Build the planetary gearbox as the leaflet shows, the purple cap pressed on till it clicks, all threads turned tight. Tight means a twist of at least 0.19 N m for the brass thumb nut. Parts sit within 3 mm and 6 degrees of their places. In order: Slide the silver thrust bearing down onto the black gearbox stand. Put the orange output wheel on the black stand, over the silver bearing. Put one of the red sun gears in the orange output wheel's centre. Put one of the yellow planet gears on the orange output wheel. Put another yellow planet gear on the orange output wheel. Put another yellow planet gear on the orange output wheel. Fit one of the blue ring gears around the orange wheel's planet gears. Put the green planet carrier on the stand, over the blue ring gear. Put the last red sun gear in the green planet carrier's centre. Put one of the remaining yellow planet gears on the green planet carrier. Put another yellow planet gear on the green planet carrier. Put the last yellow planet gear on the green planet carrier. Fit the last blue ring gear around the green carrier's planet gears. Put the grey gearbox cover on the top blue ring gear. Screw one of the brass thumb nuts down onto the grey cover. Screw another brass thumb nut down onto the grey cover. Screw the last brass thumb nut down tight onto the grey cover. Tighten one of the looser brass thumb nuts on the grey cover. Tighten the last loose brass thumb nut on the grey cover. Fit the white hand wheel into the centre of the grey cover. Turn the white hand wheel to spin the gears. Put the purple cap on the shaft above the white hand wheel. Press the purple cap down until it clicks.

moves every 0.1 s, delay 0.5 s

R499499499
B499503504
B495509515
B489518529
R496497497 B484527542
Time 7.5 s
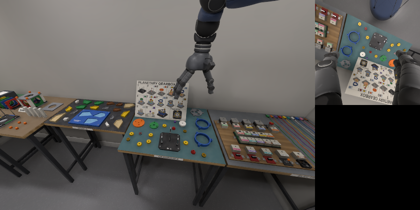C534 R547565373500600501402500481152t500408677i515590678m485590678e638465311

B480534554
B476539563
B473543569
B472545572
B472545572
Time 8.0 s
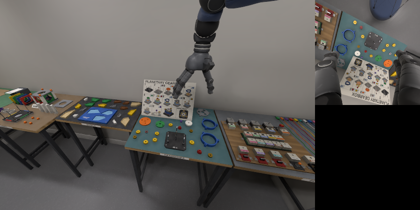C534 R546565372499600500402500481152t500408677i515590678m485590678e639465310

B474542567
B477539562
B481533553
B485526541
B490518528
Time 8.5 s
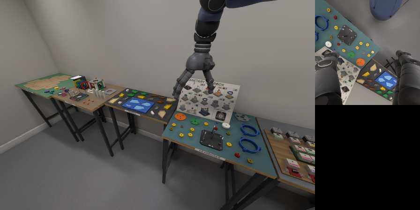C534 R547564372500600500402500481152t500408677i515590678m485590678e643465309

B495508513
hold
hold
hold
hold
